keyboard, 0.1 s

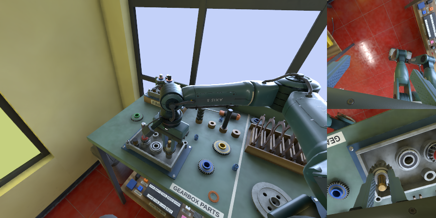R 21 413 318, 0 100 0, -80 0 60, 24. L -445 220 60, 0 100 -1, 94 0 34, 110. Base. Head -20 38. Camera 490, 0 61 79, 100 0 0

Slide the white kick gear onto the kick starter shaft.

R> f4 w1 x24
